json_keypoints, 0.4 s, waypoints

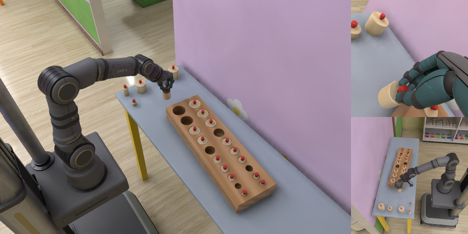R 485 109 119, 0 0 -100, 98 19 0, 6, tips 13 31 105, 20 50 105, 5 49 105. Base. Camera 38 -693 939, 35 58 -74, 83 -55 -4
{"arm": {"points": [484.1, 108.3, 238.6, 471.7, 106.3, 118.6, 497.5, 111.2, 118.7], "thumb": [12.7, 30.7, 105.0], "index": [19.9, 50.5, 105.5], "middle": [5.2, 48.6, 105.3]}, "base": [0.0, 0.0, 0.000]}

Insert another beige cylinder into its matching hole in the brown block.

{"arm": {"points": [476.0, -58.2, 260.4, 466.4, -57.5, 140.3, 486.3, -59.8, 140.4], "thumb": [12.8, 36.0, 103.6], "index": [20.1, 47.8, 105.4], "middle": [5.1, 46.4, 104.4]}, "base": [-0.1, 0.1, 0.000]}
